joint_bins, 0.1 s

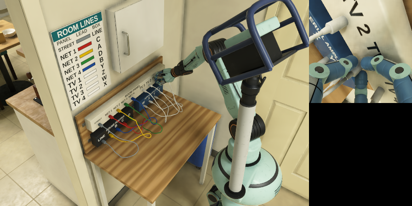R joints 27 35 99 -78 -27 117, 645 -219 211, 77 8 -63, 40 -83 38, 8, tips 0 -13 148, 8 4 146, -12 8 146. Torso joints 300. Base. Camera -186 913 1200, 46 -61 -64, -80 -60 -1

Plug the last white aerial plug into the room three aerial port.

128 127 132 140 126 116 13 128 125 129 129 128 127 126 130 129 128 128 128 128
